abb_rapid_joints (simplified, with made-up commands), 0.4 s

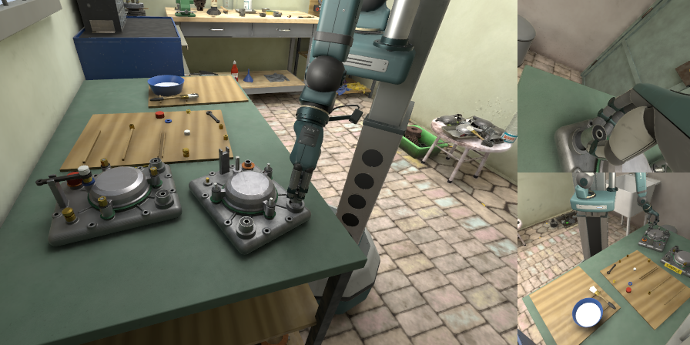R joints -95 48 119 -24 -8, 4 505 883, 8 2 -100, -20 98 0, 19, tips 16 29 124, 25 64 126, 6 63 125. Torso joints 747. Base. Camera -133 946 1251, 38 -71 -59, -86 -50 6
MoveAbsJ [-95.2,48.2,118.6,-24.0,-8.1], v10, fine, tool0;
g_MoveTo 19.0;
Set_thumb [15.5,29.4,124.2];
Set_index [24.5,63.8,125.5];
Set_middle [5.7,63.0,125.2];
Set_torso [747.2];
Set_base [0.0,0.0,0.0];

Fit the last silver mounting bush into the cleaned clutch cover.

MoveAbsJ [-95.2,48.8,118.5,-24.5,-8.1], v10, fine, tool0;
g_MoveTo 4.0;
Set_thumb [17.5,51.6,116.9];
Set_index [22.2,51.2,121.4];
Set_middle [5.5,52.3,121.0];
Set_base [-0.1,0.0,0.0];
